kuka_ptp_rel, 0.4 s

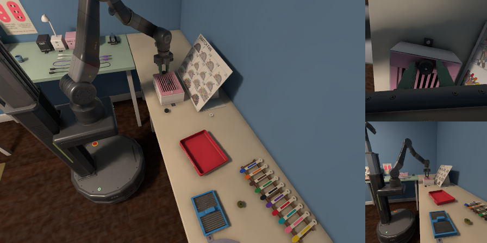R joints -25 37 88 0 55 101, 527 148 94, 0 0 -100, 97 24 0, 37. Torso joints 411. Base. Camera 255 -737 749, 28 56 -78, 93 -37 7

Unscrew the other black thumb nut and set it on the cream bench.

GRIP(2.3)
